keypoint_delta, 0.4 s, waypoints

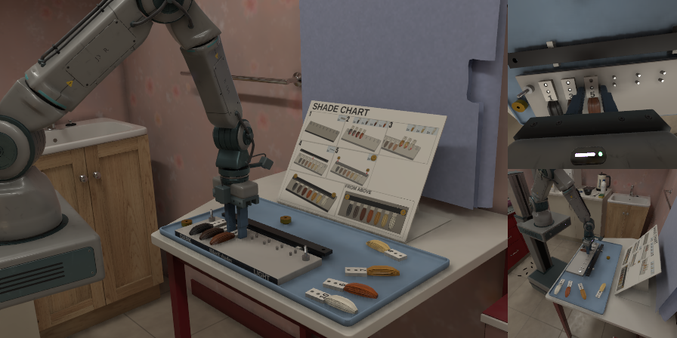R -63 473 1158, -2 100 0, 64 1 -77, 30. Base. Camera 510, -1 27 96, 100 5 0

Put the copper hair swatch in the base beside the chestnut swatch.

R500486500500501500501501501 B500500500
